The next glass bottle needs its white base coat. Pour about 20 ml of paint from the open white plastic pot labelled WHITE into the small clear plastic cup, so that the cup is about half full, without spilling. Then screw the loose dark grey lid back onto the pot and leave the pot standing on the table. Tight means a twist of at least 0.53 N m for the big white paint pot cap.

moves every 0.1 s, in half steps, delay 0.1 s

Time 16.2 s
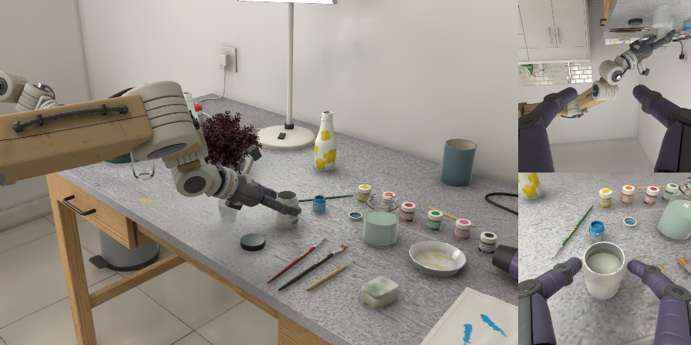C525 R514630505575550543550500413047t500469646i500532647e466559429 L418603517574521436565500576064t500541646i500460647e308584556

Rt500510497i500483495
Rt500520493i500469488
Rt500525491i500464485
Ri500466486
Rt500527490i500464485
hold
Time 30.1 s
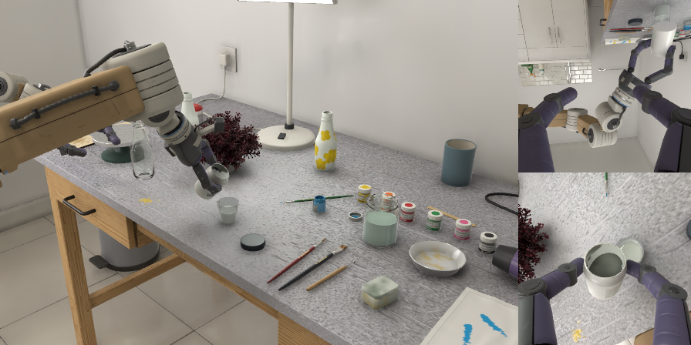C525 R478617513541581542512541410040t500472645i500528645e461545433 L418603517574521436565500576064t500541646i500460647e308584556

R465454458486470470500 L499496496
R467466460488468466500e491460494 L504496495
R469474463490466465500e485452493 L520496483502494499500
R471478462492464464500e487458492 L542498465502490499500
R471480459496464463500e493472490 L565500446501484502500
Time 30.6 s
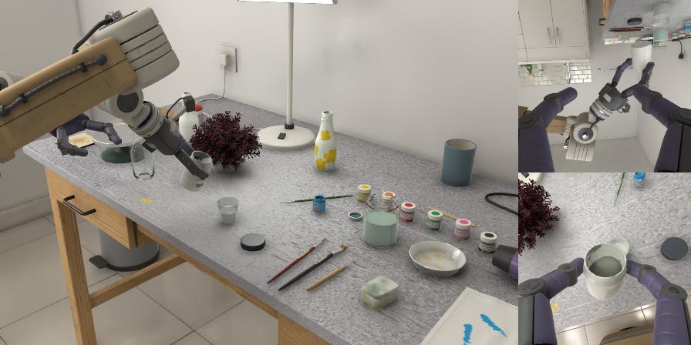C525 R470607504550572547545525414040t500472645i500528645e460534429 L419602516575521437564500577064t500541646i500460647e309585556

R471482459500464466500e490472493 L581500438501478502500
R468482459503464466500e485468496 L589506435500478500500
R467482457504466468500e484476502 L589510439502484499500
R471484462504472475500e479476505 L585516444
R476486470504482485500e473474510 L577516450500496500500
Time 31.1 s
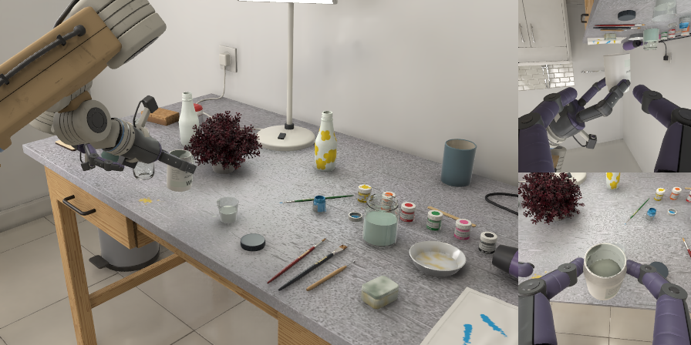C525 R462602494552555565576505435040t500472645i500528645e456525428 L441604501584521449552500585064t500541646i500460647e327592550

R484490482501492492500e480482509 L564512459
Re495496503 L547510469
L532506480
R497498500500500500500 L520502486
L508500494
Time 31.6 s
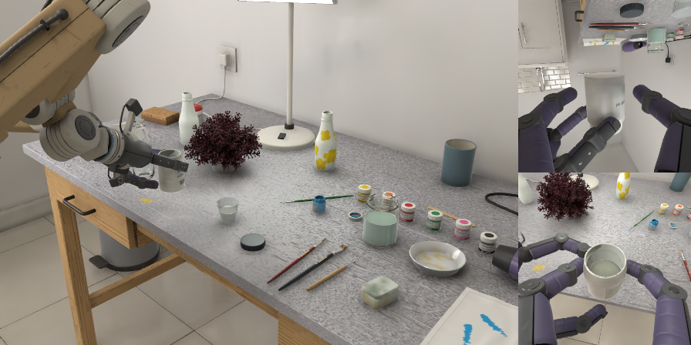C525 R459601490550550570581500442040t500472645i500528645e451521430 L456608492584521450551500586064t500541646i500460647e343594541

hold
hold
L499496498
hold
hold
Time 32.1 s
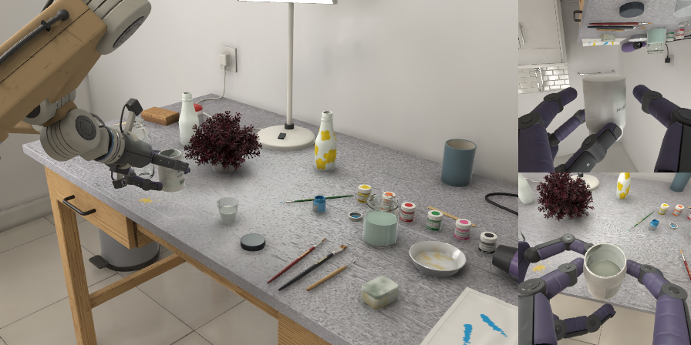C525 R459601490550550571582500442040t500472645i500528645e452521430 L458608491584521451550500586064t500541646i500460647e344594540

R496498498
hold
R495498496
hold
R496498498
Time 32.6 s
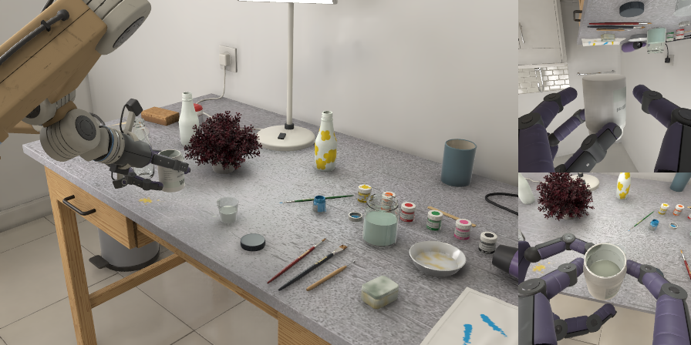C525 R458601490550550571582500442040t500472645i500528645e451521430 L458608491584521451550500586064t500541646i500460647e344594540

hold
L497498500t500495501i500505500
L496498501
Lt500495500i500505500
Lt500495500i500505500
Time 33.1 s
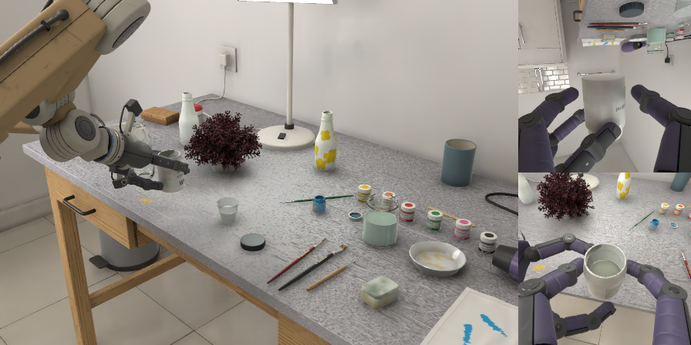C525 R458601490550550571582500442040t500472645i500528645e451521430 L458608491584521451550500586058t500537646i500463647e344594540

Lt500495500i500505500
Lt500495500i500505500
Lt500495500i500505500
Lt500495500i500505500
Lt500498499i500504499
